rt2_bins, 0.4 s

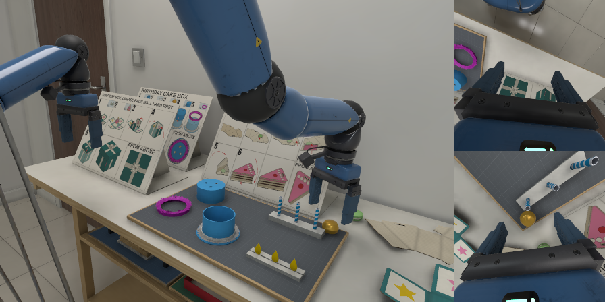R 542 -421 76, 0 1 -100, 61 79 1, 94. L 393 211 187, 0 0 -100, 0 100 0, 94. Base. Camera -149 -434 413, 88 37 -30, 40 -92 4

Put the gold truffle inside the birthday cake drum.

0 131 122 123 128 128 128 0 128 128 128 128 128 128 0 128 128 128
